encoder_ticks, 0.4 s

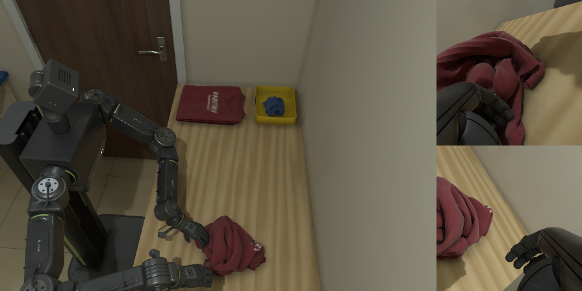R joints 78 77 -70 95 93 -62 -7, 534 -391 222, 0 0 -100, 91 42 0, 61, tips 13 2 104, 18 76 105, 4 76 105, -11 77 102, -23 78 91. L joints 64 -7 -95 74 23 -69 79, 508 -180 15, 9 -2 -100, -96 27 -10, 51, tips 12 -7 104, 18 -71 105, 3 -71 105, -11 -71 102, -23 -73 92. Torso joints 707. Base. Camera 628 -743 1265, -4 65 -76, 100 7 1
2936,2922,1253,3133,3103,1343,1964,61,13,2,104,18,76,105,4,76,105,-11,77,102,-23,78,91,2780,1973,971,2892,2315,1261,2947,51,12,-7,104,18,-71,105,3,-71,105,-11,-71,102,-23,-73,92,707,0,0,2048

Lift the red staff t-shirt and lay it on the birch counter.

2937,2921,1253,3131,3103,1343,1963,61,13,3,104,18,76,105,4,76,105,-11,76,102,-23,78,91,2778,1968,971,2876,2313,1270,2944,29,12,-14,104,18,-62,105,4,-62,105,-11,-62,102,-23,-65,92,707,0,0,2048
